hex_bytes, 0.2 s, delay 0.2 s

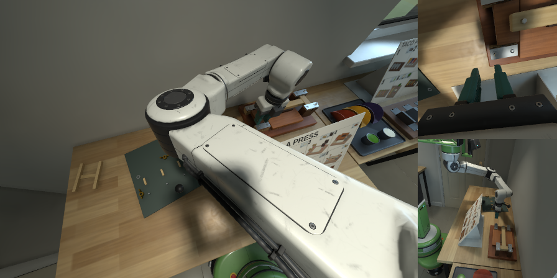R 215 471 329, 0 100 0, 95 0 30, 28. Base. Head -17 63. Camera 618, 0 89 45, 100 0 0

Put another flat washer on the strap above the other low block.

7DF5B581D7F581178AB42800800800800800
